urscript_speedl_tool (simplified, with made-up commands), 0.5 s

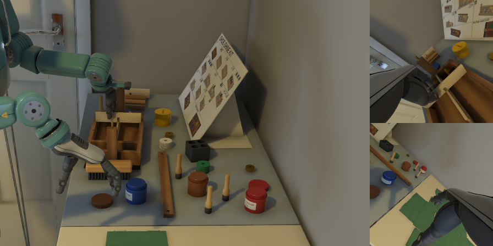R -179 636 1029, 0 100 0, 100 0 8, 96, tips 15 -12 123, 24 105 124, 6 106 125. L -206 724 1634, 1 100 2, 0 2 -100, 1, tips 15 -40 125, 23 -56 125, 6 -56 126. Base. Camera 800, 2 41 91, 100 -5 0

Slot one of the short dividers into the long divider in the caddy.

right: speedl(in_tool([0.000, 0.000, 0.000, 0.00, 0.00, 0.00]), a=5)
right: rq_move(0)
right: set_thumb([0.000, 0.000, 0.000])
right: set_index([0.000, 0.000, 0.000])
right: set_middle([0.000, 0.000, 0.000])
left: speedl(in_tool([0.000, 0.000, 0.022, 0.00, 0.00, 0.00]), a=5)
left: rq_move(255)
left: set_thumb([0.000, -0.015, -0.006])
left: set_index([-0.001, 0.007, -0.003])
left: set_middle([0.000, 0.006, -0.001])
set_base([0.000, 0.000, 0.000])
